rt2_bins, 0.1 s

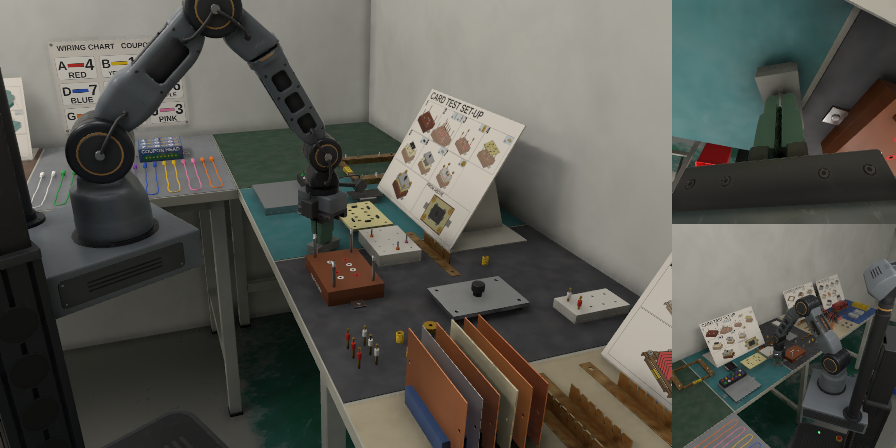R 427 -180 32, 0 1 -100, 7 -100 -1, 3. Base. Camera -334 -1030 557, 63 67 -40, 73 -69 -1

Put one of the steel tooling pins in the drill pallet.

0 128 128 138 128 128 128 255 128 128 128
